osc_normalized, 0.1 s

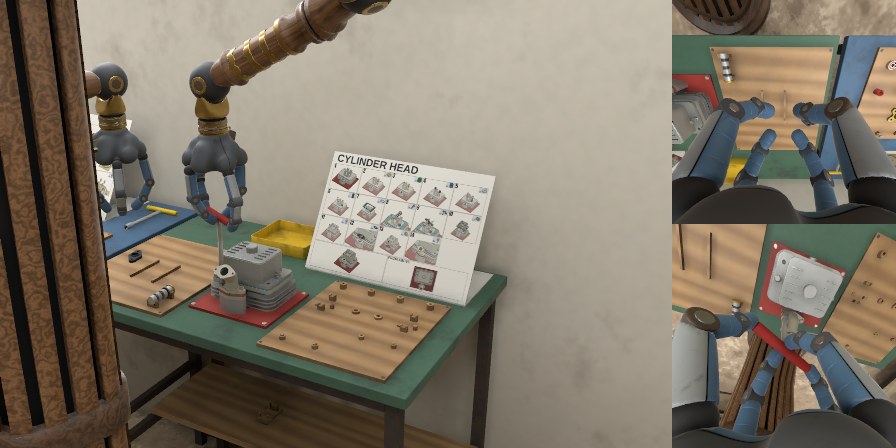R 401 259 217, 0 0 -100, -11 -99 0, 103, tips 0 -61 178, 14 0 178, 0 62 178, -13 0 178. L 312 530 190, 0 0 -100, -91 42 0, 42, tips 0 31 179, 31 0 179, 0 -30 179, -31 0 179. Base. Camera -438 -1083 807, 61 70 -36, 75 -66 0

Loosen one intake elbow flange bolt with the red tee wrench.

[0.001, -0.001, -0.004, -0.001, 0.000, -0.023, 0.10, 0.000, 0.000, 0.000, 0.000, 0.000, 0.000, 0.000, 0.000, 0.000, 0.000, 0.000, 0.000, 0.000, 0.000, 0.000, 0.000, 0.000, 0.000, 0.57, 0.000, 0.000, 0.000, 0.000, 0.000, 0.000, 0.000, 0.000, 0.000, 0.000, 0.000, 0.000, 0.000, 0.000, 0.000]
